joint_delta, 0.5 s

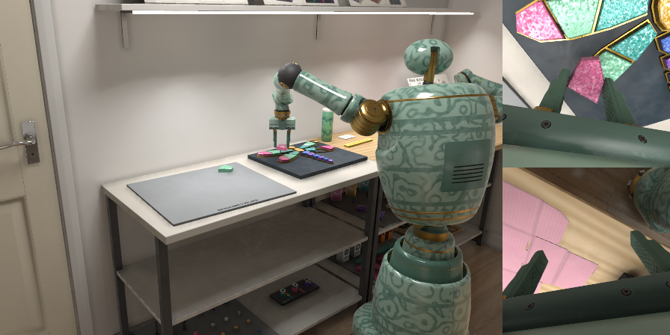R joints 73 84 -43 123 -133 133 109, 399 -401 152, 0 0 -100, -87 49 0, 110. L joints -32 131 24 94 140 -74 22, 530 401 88, -1 0 -100, -33 -95 0, 44. Torso joints 213. Base. Camera -1265 1078 638, 91 -27 -32, -29 -96 0

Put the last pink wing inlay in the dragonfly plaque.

R499500500499501498500500 L317599710321519407404496 B500500500
